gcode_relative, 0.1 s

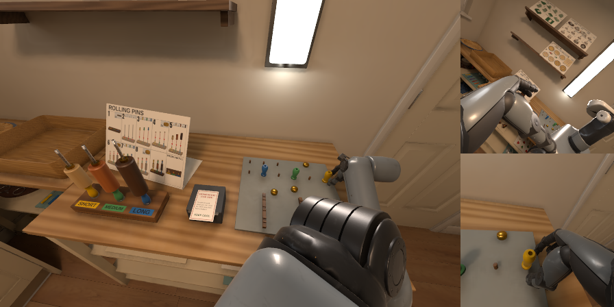R 83 -697 40, 34 8 -94, 4 -100 -7, 24, tips 17 19 124, 26 74 125, 6 44 74, -13 40 66. L 169 295 547, -27 -93 -24, -96 28 -1, 96, tips 17 13 122, 29 -106 123, 6 -107 125, -18 -107 121. Base. Head -49 40. Camera 106 -65 568, 50 -58 -64, -76 -65 0

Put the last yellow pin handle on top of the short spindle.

T1 G91 G1 X5.2 Y0.0 Z-2.8 A0.0 B0.0 C0.0 S23.6
